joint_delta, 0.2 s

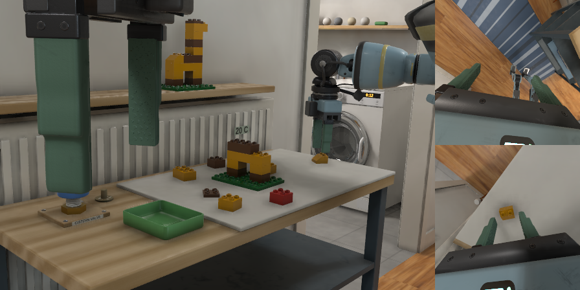R joints 138 107 -106 90 -95 91 -37, 294 -695 852, 1 0 -100, -35 94 0, 48. L joints -5 127 49 107 120 -87 42, 464 317 1042, 0 0 -100, 0 -100 0, 110. Torso joints 354. Base. Camera 354 602 1103, 16 -97 -20, -99 -16 3

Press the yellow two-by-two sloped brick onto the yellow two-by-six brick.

R489498480497504469501500 B500500500
